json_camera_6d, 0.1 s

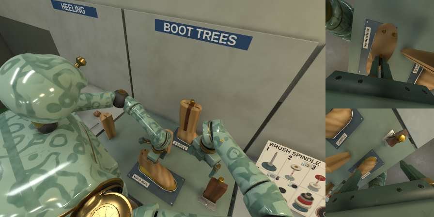R 163 229 644, -3 73 68, 54 59 -60, 110. L -42 267 801, -17 67 72, 51 -57 65, 7. Base. Camera 917, 3 -74 -67
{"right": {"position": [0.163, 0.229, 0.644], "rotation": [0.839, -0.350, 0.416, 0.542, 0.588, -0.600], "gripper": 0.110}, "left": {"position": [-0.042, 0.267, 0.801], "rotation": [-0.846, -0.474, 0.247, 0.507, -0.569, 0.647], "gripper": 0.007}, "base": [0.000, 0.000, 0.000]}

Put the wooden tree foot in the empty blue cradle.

{"right": {"position": [0.162, 0.229, 0.644], "rotation": [0.839, -0.350, 0.416, 0.542, 0.588, -0.600], "gripper": 0.110}, "left": {"position": [-0.042, 0.272, 0.804], "rotation": [-0.844, -0.474, 0.250, 0.510, -0.567, 0.647], "gripper": 0.000}, "base": [0.000, 0.000, 0.000]}
